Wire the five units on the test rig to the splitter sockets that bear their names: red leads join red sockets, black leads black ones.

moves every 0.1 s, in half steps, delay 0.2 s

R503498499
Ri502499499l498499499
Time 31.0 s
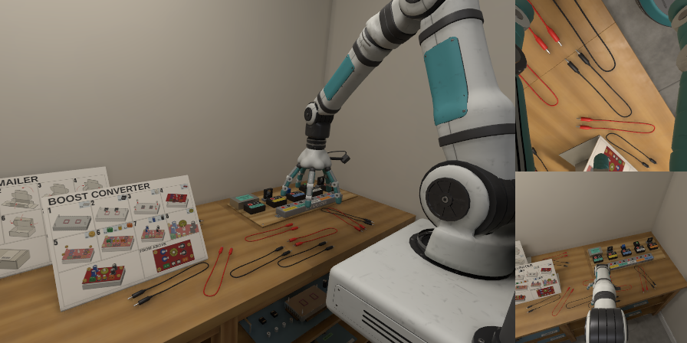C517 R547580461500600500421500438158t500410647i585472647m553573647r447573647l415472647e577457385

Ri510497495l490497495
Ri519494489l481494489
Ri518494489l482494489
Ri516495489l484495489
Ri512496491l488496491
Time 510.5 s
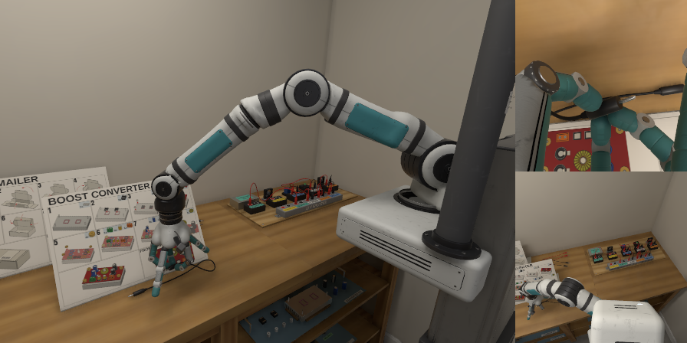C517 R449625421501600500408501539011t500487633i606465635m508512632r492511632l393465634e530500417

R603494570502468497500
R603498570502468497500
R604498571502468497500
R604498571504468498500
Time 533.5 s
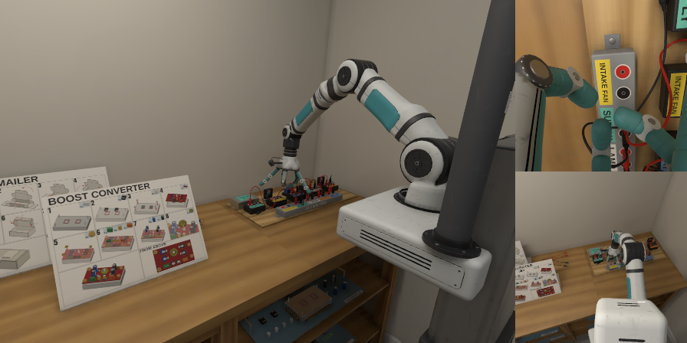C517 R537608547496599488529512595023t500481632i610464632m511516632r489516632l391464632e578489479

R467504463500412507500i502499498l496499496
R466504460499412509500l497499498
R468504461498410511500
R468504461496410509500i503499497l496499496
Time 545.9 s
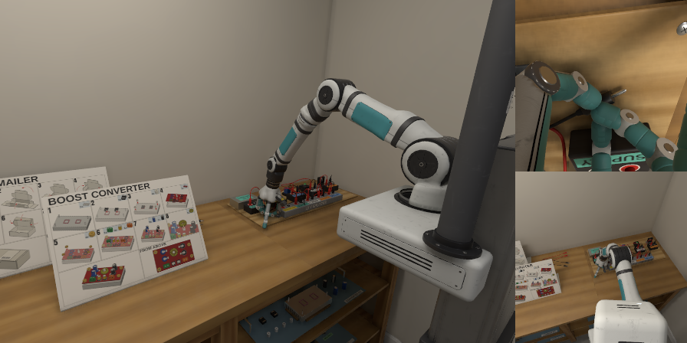C517 R515640545485598512409482536005t500486634i612464630m500499630r491513632l387464629e564504480

Ri498501502r501499500
Rm501501503l505502504
Rl502501502
Ri499500500
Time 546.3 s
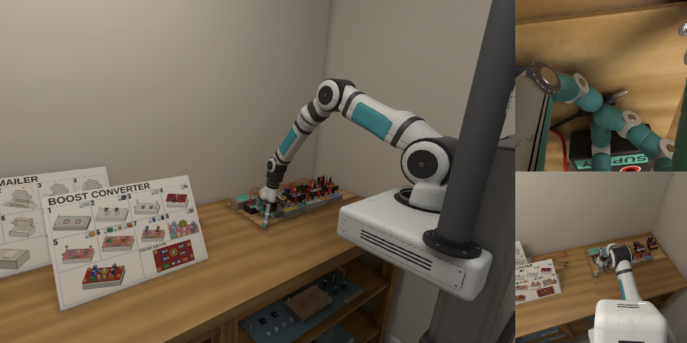C517 R516640545485598512409482537003t500488633i607465634m501501629r491513632l391465633e564504480

Rl502500501
Rl501500500
Ri496501503
Rl503501502
Rl504501503
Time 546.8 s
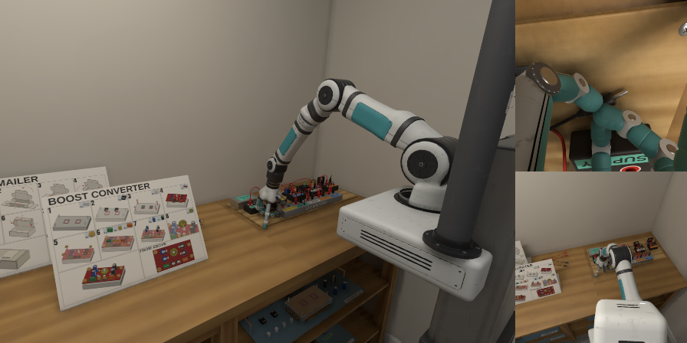C517 R516640545485598512409482536003t500488633i606466635m501501629r491512632l395466636e564504480

hold
hold
hold
hold
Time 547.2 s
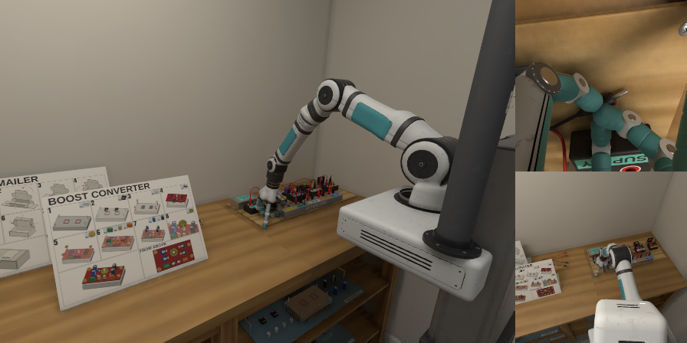C517 R516640545485598512409482537003t500488633i602466638m501501629r491512632l397466637e564504480

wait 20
R507508493
R509506487498498499500
R509506477496486492500
R504506466493472486500
R500506454489460478500
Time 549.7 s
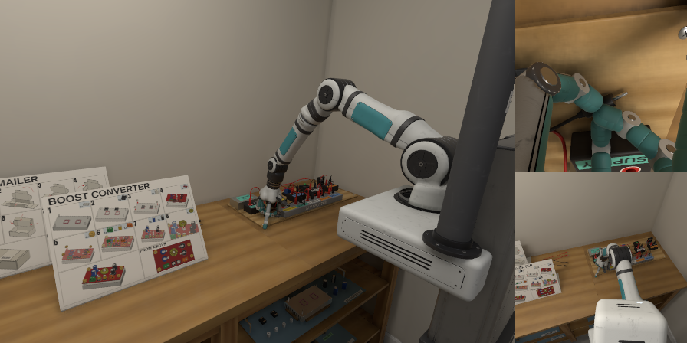C517 R516640544485598512409482536003t500488633i602467638m500501629r491513632l397467637e564503480

R499508448488458475500
R500506464492470483500t500501499i502500498m503504502r500501502l498499498
R502502487t500497499i507498494m506508501r499501501l493498494
R502496497498498499500t500495500i510497491m508511501r499502501l490497492
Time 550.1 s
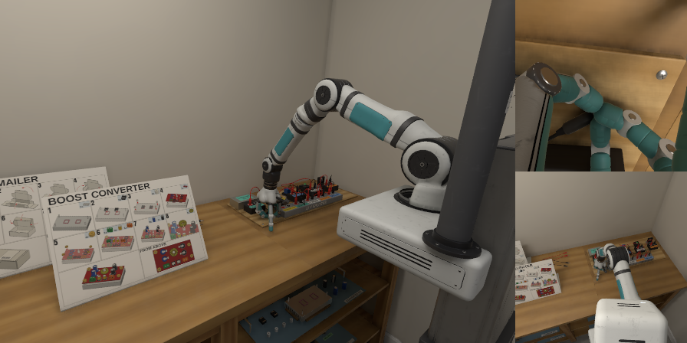C517 R516641536497600504401497513003t500488633i602467638m501502631r491512631l398467638e560504478

R503498499i509497493m507510501l492498494
Rl495498496
Rl498499498
R503500499499500497500t500499500m501501500
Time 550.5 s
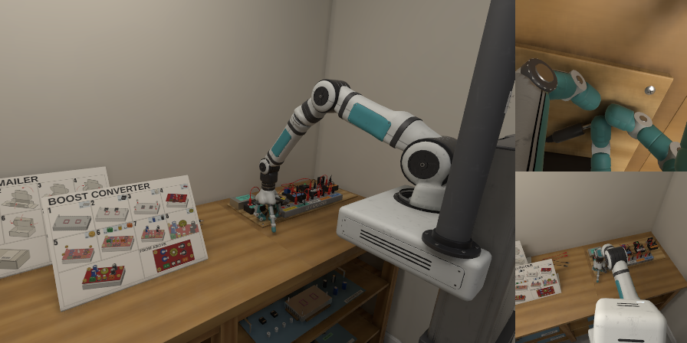C517 R516641534500600502400500508015t500484633i610464631m508511632r490513632l389464631e559504477

R503502499498500496500t500502500m499498500r501499500
R502502501498500496500t500505500m497496500r503496500
R502500501m497496500
Rt500505500m497496500r503496500
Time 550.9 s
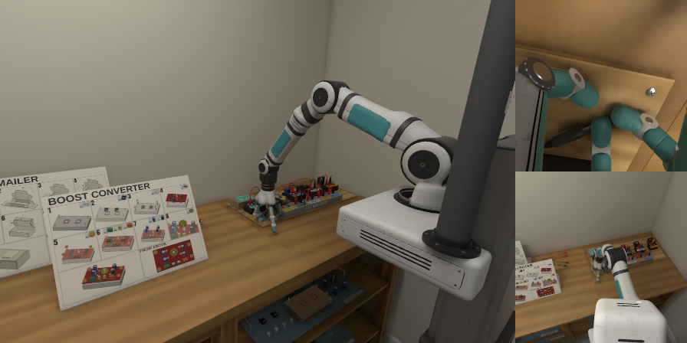C517 R516642534502600501400502508018t500483633i613463629m510514633r490514633l388463629e559505477

Rt500505500m497496500r503496500
Rt500505500m497496500r503496500
Rt500505500m496496500r503496500
Rt500504500m495495501r504495501
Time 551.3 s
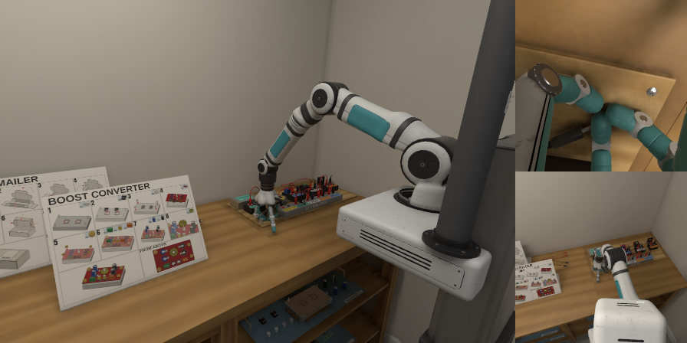C517 R516642534503600501400503508006t500490633i613463629m507509633r493510633l387463629e559506478

Rt500501499m498499498r502499498
Rt500503498i498501502m496498497r503497497l504501504
Rt500504497i496501503m496498496r504497496l505502505
Ri496501504l506502505
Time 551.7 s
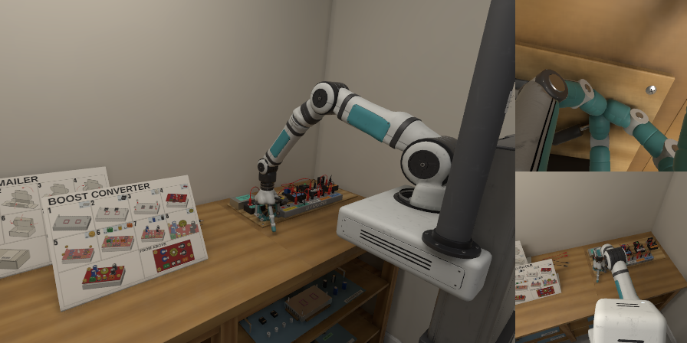C517 R516641534503600501400502508000t500493634i613463629m506505635r494506635l387463629e559506477

Ri496501503l503501503
Ri496501503
R503498499t500500499i498501501m497500498r502499498l498500499
R503494499t500499499i503499497l497499497
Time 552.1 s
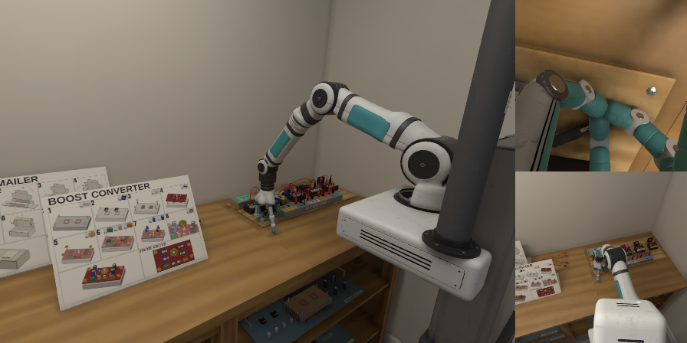C517 R516642534503600501400503508000t500495633i608465634m506506634r494506634l393465634e559506478

R503490499t500494500i507498494m500503499r500503499l495499496
R503484499t500491500i506498495m502506499r498506499l496499496
R501472498t500489500i504499497m504509499r496508499
R499456497t500491500m505508500r495508500l496499496
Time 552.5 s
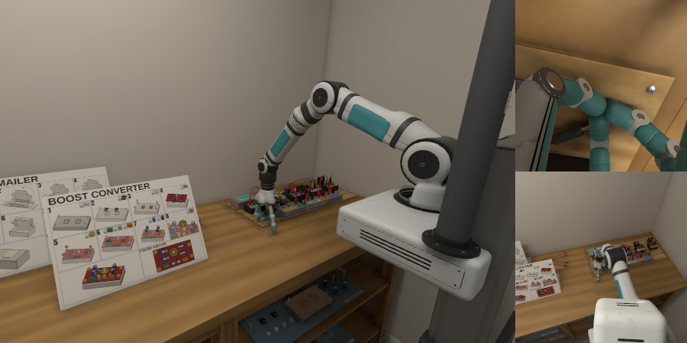C517 R516641534503600501400503508003t500491633i610464631m507507633r493507633l391465633e559505477

R493434493496500502500
R481418485491500506500
R458416469483500510500
R437430457477500513500
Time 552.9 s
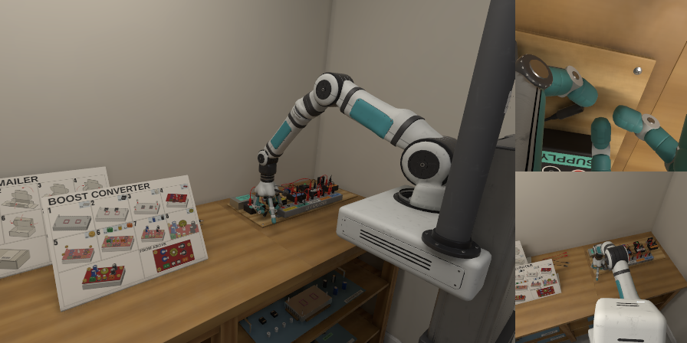C517 R515630533501600499400502508023t500481633i613463629m511515633r489516633l390465632e560499475

R437468457478500511500l496498496
R450510466482500509500
R475552480488500507500
R493574493l498499498
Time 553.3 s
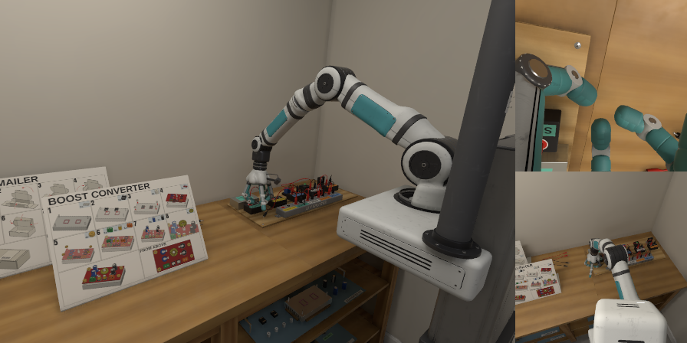C517 R502619525494599485400495508024t500480633i613463629m512516633r488516633l389464631e560495472

R502570497
R503550499
R503528499
R503512499500500500500
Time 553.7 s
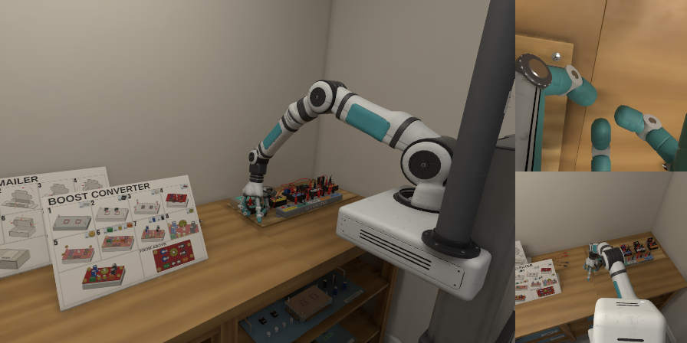C517 R500633523492598481401494508024t500480633i613463629m512516633r488516633l387463629e556505475

R503502499
hold
hold
hold
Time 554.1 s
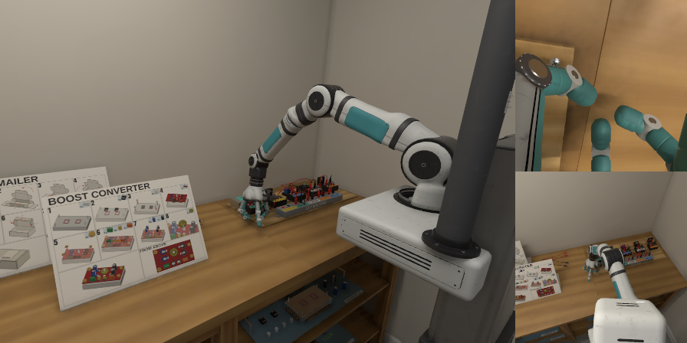C517 R500636523492598481401494508024t500480633i613463629m512516633r488516633l387463629e556508476

R510498492t500501500m499500500r501499500
R517498485
R522498479
R524498475
R524498472
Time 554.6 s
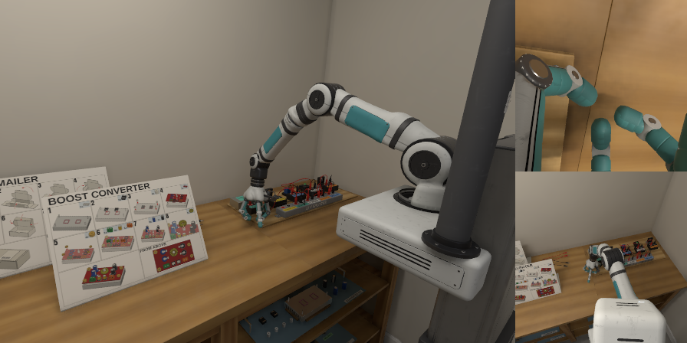C517 R502636521492598481401494508023t500481633i613463629m511516633r488516633l387463629e556506475

R521498473
R519498472
R517498471
R516498472
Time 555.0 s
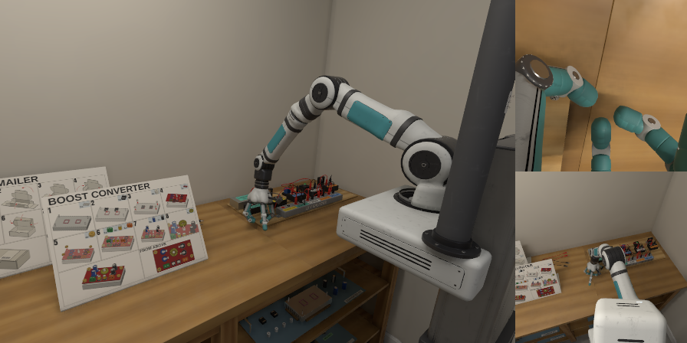C517 R506636516492598481401493508022t500481633i613463629m511516633r489515633l387463629e557501474

R515498474
R515498478
R510496485
R502486494
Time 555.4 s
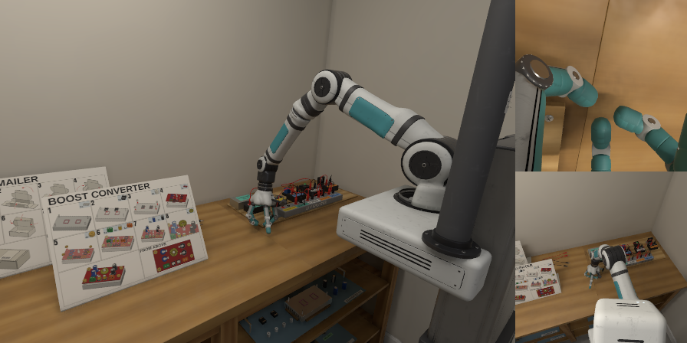C517 R509636510492598481401494508022t500481633i613463629m511516633r489515633l387463629e558497472

R497476501
R498464503
R501462503
R502474501
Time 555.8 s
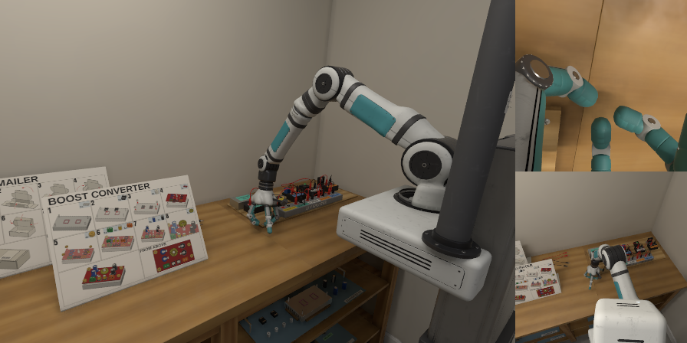C517 R509634508492598481401494508022t500481633i613463629m511516633r489515633l387463629e559495470

hold
hold
R503498499
hold
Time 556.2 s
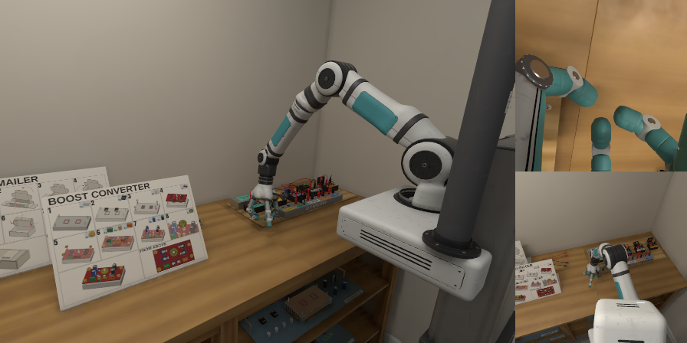C517 R509629509492598481401494508022t500481633i613463629m511516633r489515633l387463629e560492469

R503496499
R503486502
R505472506
R515466527506500499500
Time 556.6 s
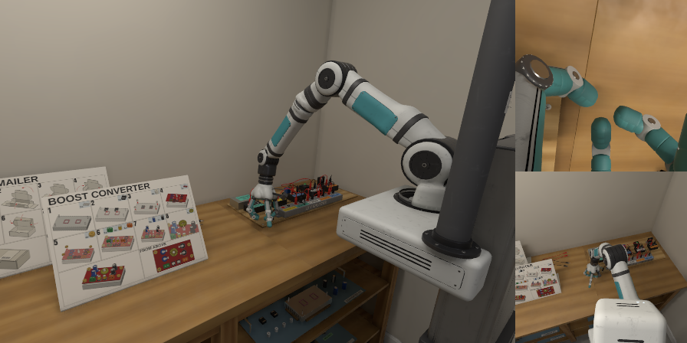C517 R509629509492598481401494508022t500481633i613463629m511516633r489515633l387463629e560492469

R526468551511500495500
R537484578516500491500
R542504594520500489500
R541524589520500489500
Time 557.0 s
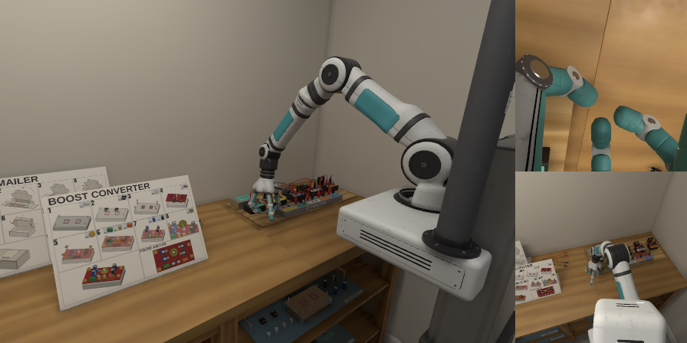C517 R512623515494599485400495508022t500481633i613463629m511516633r489515633l387463629e562489469

R534536571517500492500
R521540543511500495500
R511536520
R505520506503500499500
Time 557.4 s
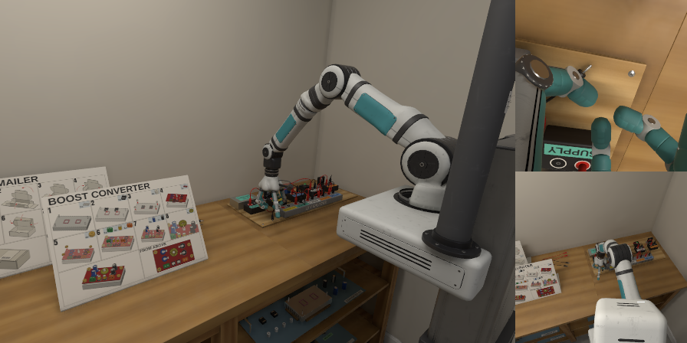C517 R519627533500600497400501508022t500481633i613463629m511516633r489515633l387463629e564495474

hold
hold
hold
R501500498
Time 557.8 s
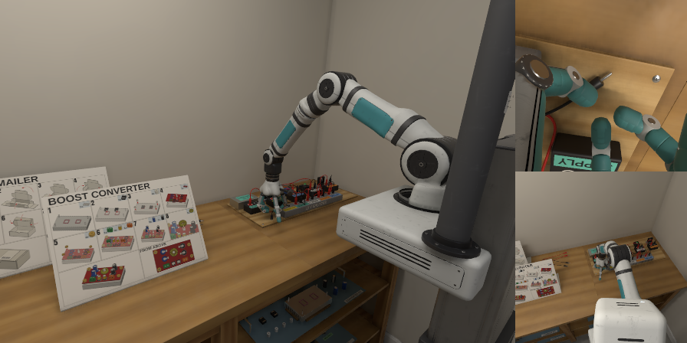C517 R521632536502600500400502508022t500481633i613463629m511516633r489515633l387463629e563498477

hold
hold
R505516506504496493500m500499500
R507534512509494487500
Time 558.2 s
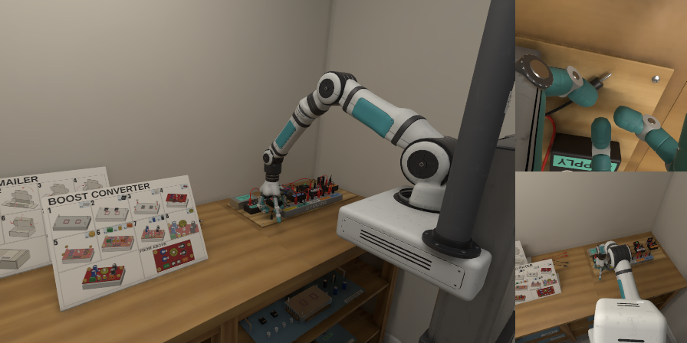C517 R521632536502600500400502508022t500481633i613463629m511516633r489515633l387463629e563498477

R504542512509494487500
R503536509508496491500
R504524505
R504512501
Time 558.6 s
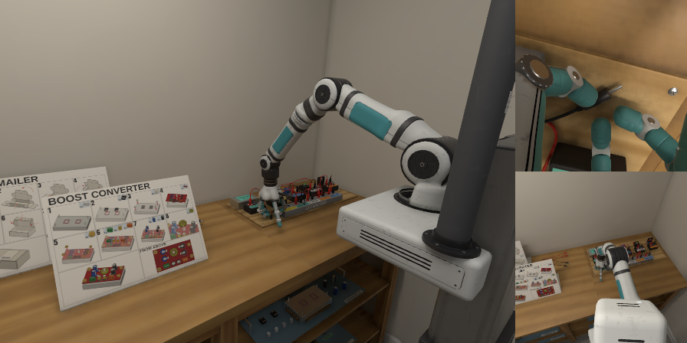C517 R521638538509600504400508505022t500481633i613463629m511515633r489515633l387463629e560504478

R503504499500500500500
hold
Rm500500501
Rt500502500r501498500
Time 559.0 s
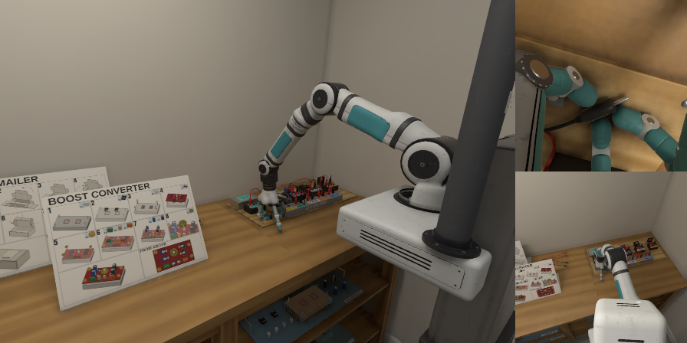C517 R522642539510599507401510504021t500481633i613463629m511515632r489515633l387463629e559507478

Rt500505500m498497501r503496500
Rt500505500r503496500
Rt500505500m498497501r503496500
Rt500505500m497497501r503496500
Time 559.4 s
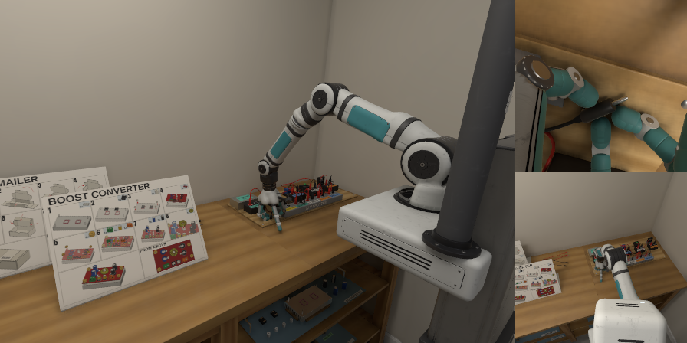C517 R522642539510599507401510504018t500483633i613463629m510513632r490514633l387463629e559507478

Rt500500499m501501501r503496500
Rt500503498i499500501m499499499r502498498l501501501
Rt500504498i497501503m499498499r502498498l503501503
Rt500505498i496501504l505502504
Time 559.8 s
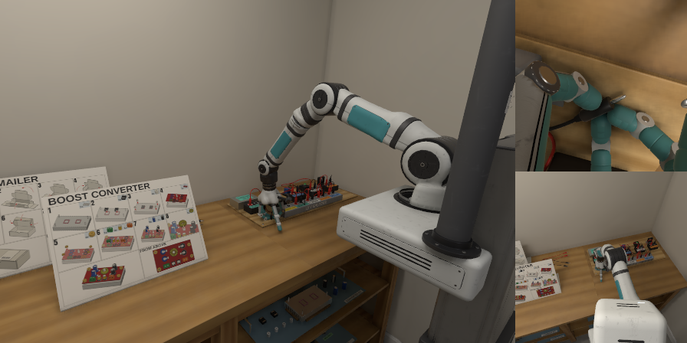C517 R522642539510599507401510504011t500486634i613463629m508511632r493510634l387463629e559507478

Ri496501504l505502504
Ri496501503l504502504
Rl506502505
hold
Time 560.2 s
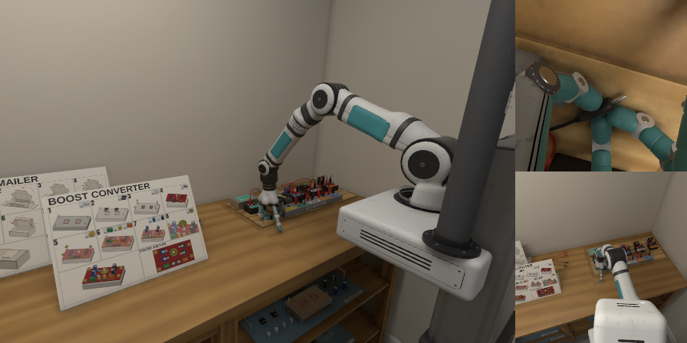C517 R522642539511599507401510504010t500487633i609464633m508511632r493511633l392465633e559507478

Rl502501502
Rl501500501
hold
R504498498i504499497l499500499
R504492498
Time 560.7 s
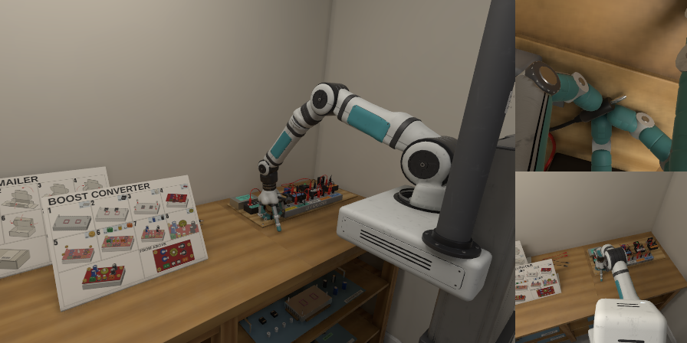C517 R522642539511599507401510504010t500487633i602467638m508511632r493511633l395466636e559507478

R503472499
R503448499
R510424500500490500500
R521412502498478499500
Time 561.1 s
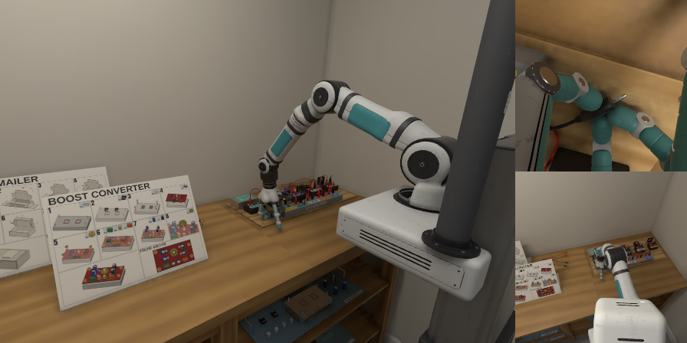C517 R522638539510599507401510504010t500487634i605466636m508511633r493511633l397467637e560505478

R537422506498456499500
R555446508498432499500
R568476510498416496500
R573500511498410496500
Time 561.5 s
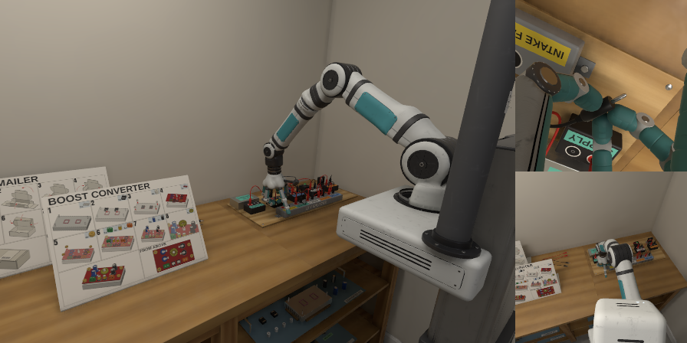C517 R527622540509599509403511480010t500488633i606466636m508511633r493511633l397467638e565492474

R566524509499418494500
R556540507501430496500
R537546503501454496500
R518540502501478498500
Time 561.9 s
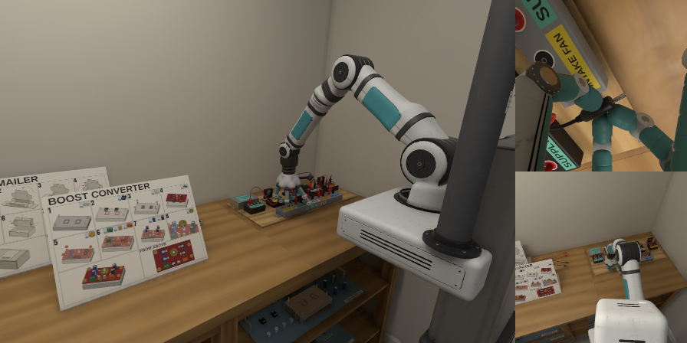C517 R541624542506599512432513427010t500488633i606466636m508511633r493511633l397467638e573487474

R507534500
R504530498500498500500
R501522498
R501518498
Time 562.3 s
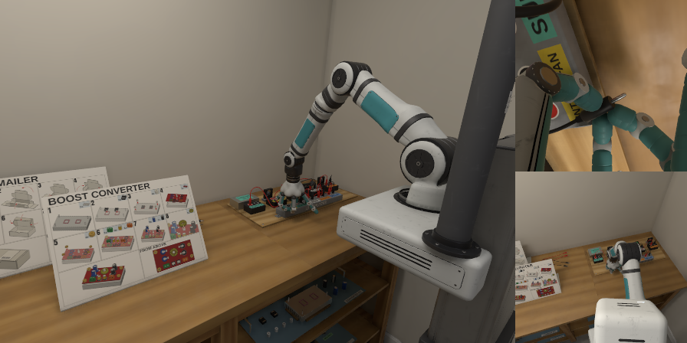C517 R545632543505599513445514418010t500488633i606466636m508511633r493511633l397467638e573491478

R502516497
R501516496
R502516494
R503514495
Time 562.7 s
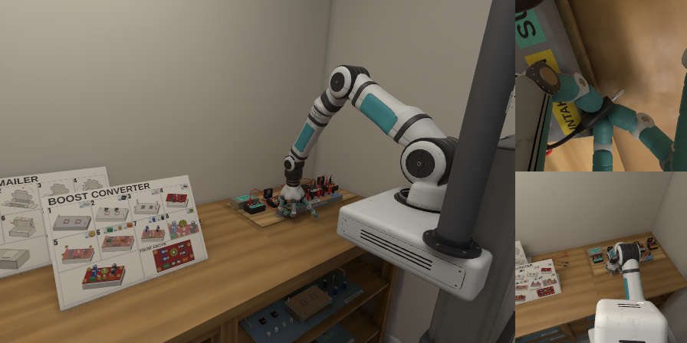C517 R545636542505599513445514418010t500488633i606466636m508512634r494511633l397467638e572494479

R504508493
R505494496
R505466496
R504442498500504500500
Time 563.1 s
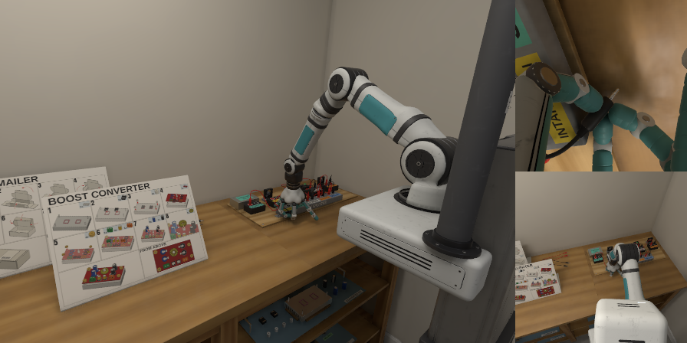C517 R545639541505599513445514418010t500488633i606466636m509511634r493511633l397467638e572495480

R489426517502518501500
R467422541503536502500
R447440568505552503500
R436470584504564505500
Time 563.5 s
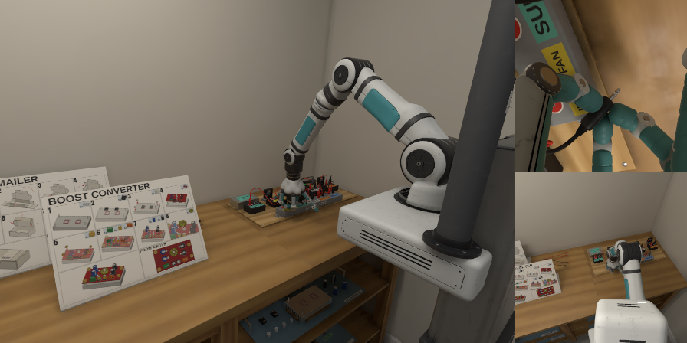C517 R543626544505599514438514423011t500488633i606466636m509511634r493511633l397467638e574489476

R438510581504562505500
R450540567505552503500
R469552542506532502500
R486546517503514502500
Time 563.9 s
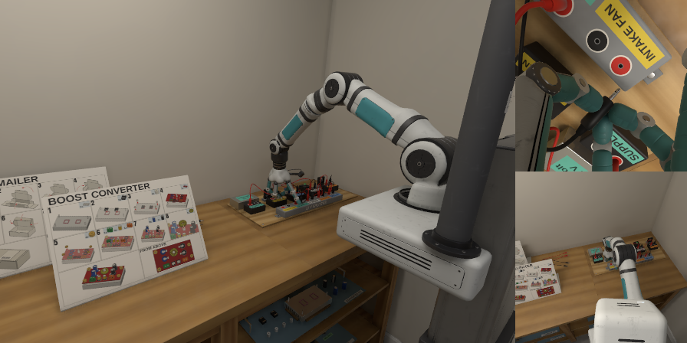C517 R530623560509599513411514457011t500488633i606466636m509511634r493511633l397467638e569498480

R498534503
R502526497502500501500
R506516492
R506504485
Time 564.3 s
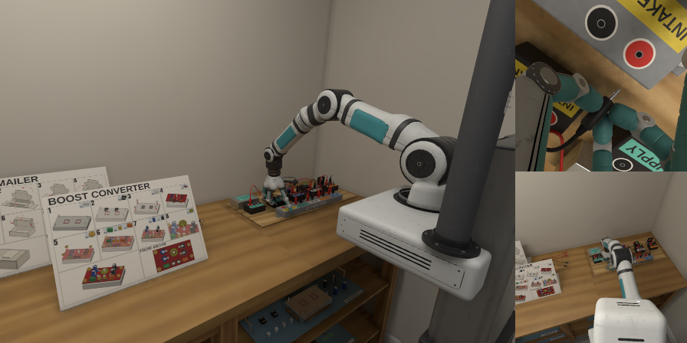C517 R527633564510599514406514468011t500488633i606466636m509511634r493511633l397467638e565511484

R507494483
R508488481
R508488484
R508490484
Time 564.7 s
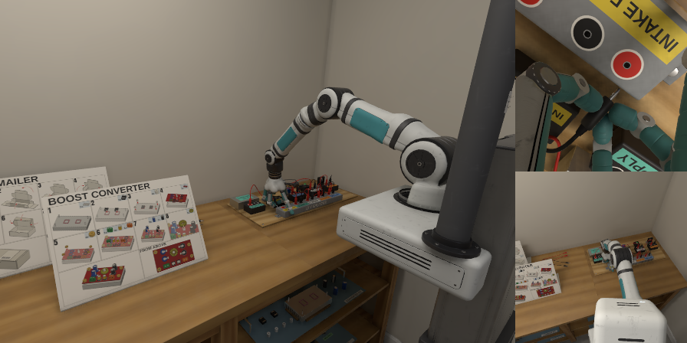C517 R528634561509598515406514468011t500488633i606466636m509511634r493511633l397467638e565510484

R505486489
R502476497
R500470500500502500500m499499499
R497462501499506502500
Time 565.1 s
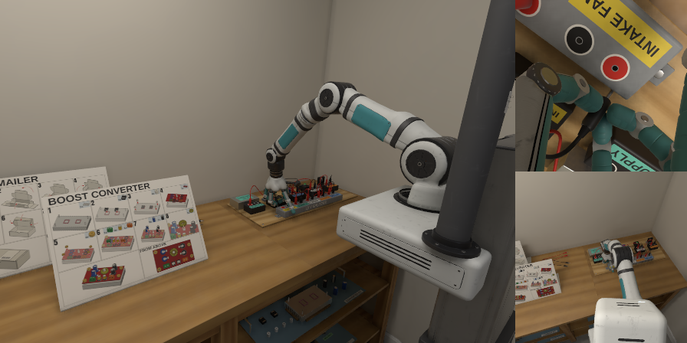C517 R529631559509598515406514467009t500488633i606466636m508510632r493511634l397467638e566506482

R484450506502524504500
R469440513504546508500
R453438519505566511500
R442444521505582513500
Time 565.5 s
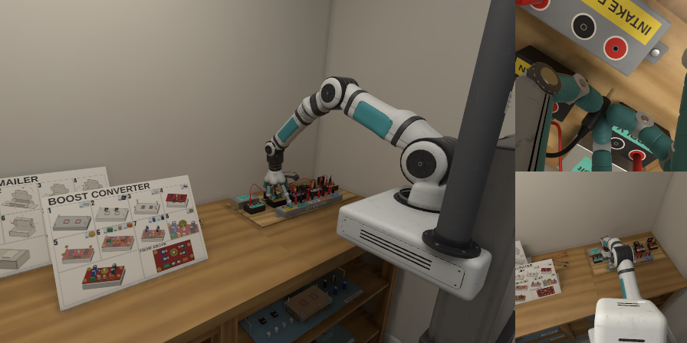C517 R526622560509599515403512480009t500488633i606466636m508510632r493511634l397467638e566502481

R437454522504588515500
R438462523504586515500
R450484520505572511500
R464508514504554508500
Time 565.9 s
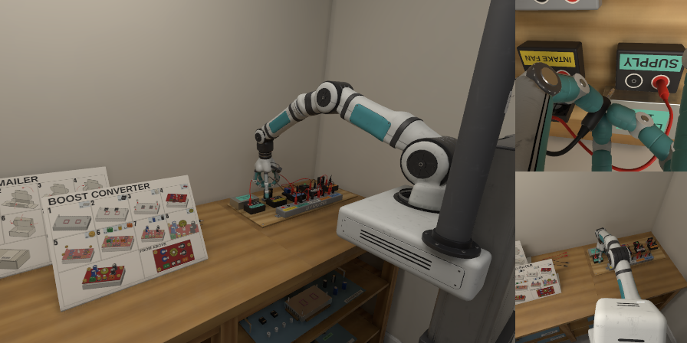C517 R514611565508599513408502538009t500488633i606466636m508510632r493511634l397467638e563505480

R480534508503532507500
R493548503
R503554499
R504552498
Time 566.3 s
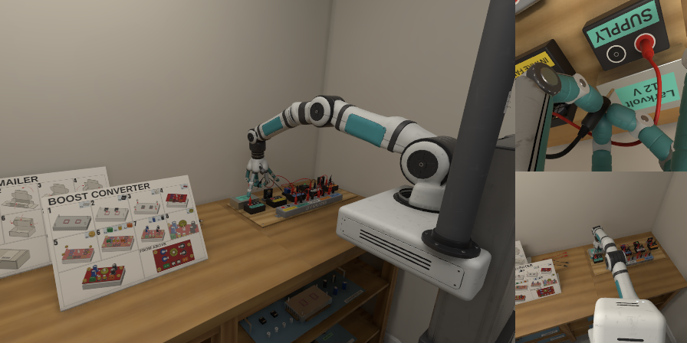C517 R506615567507599512426497567009t500488633i606466636m508510632r493511634l397467638e559516482

R503542499500500500500
R503528499
R503514499
hold
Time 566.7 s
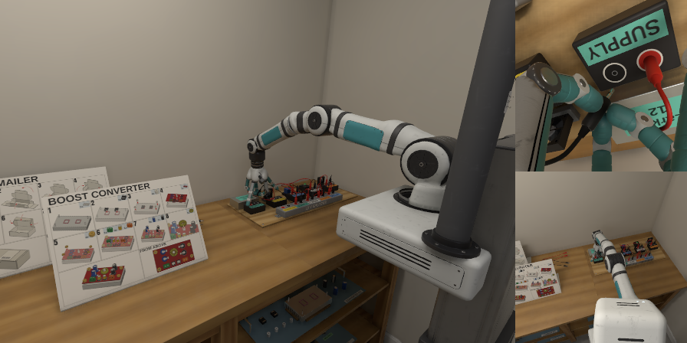C517 R506625567507599512426497567009t500488633i606466636m508510632r493511634l397467638e558524483

hold
hold
R503502495
R504506493498500499500
R504508493
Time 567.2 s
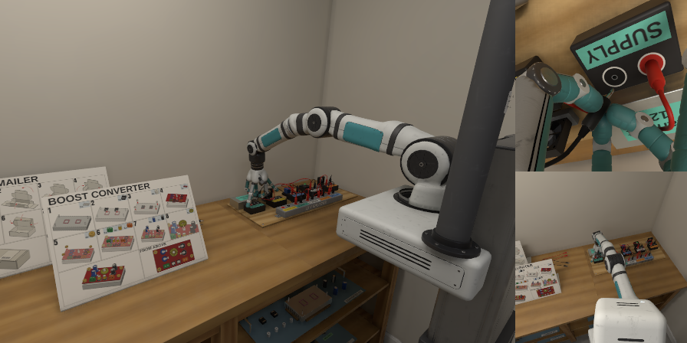C517 R506627567507599512426497567009t500488633i606466636m508510632r493511634l397467638e558525483

R503508495499500497500
R501508496
R499510494
hold
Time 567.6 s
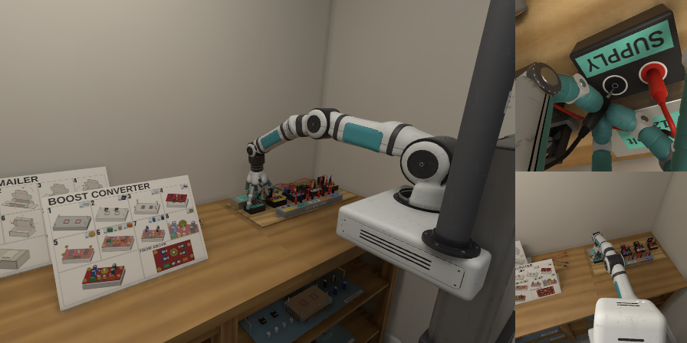C517 R507629566508599511426498567009t500488633i606466636m508510632r493511634l397467638e558526483

R501502498
R499500497
R496502495
R495500494
